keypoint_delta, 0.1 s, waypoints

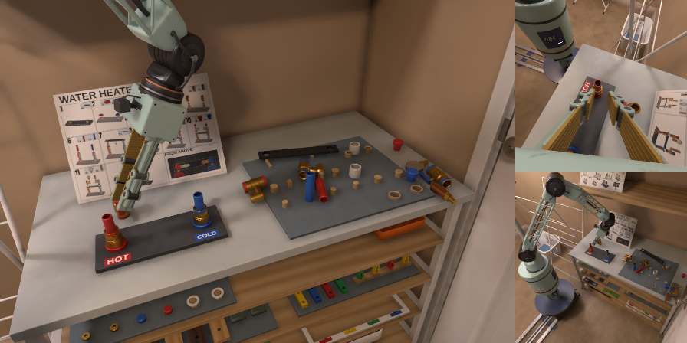R -319 492 662, -44 85 -28, -55 -1 84, 33. Base. Camera 623, -2 55 83, 100 4 0

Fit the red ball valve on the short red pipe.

R515513541503493467471492530 B500500500
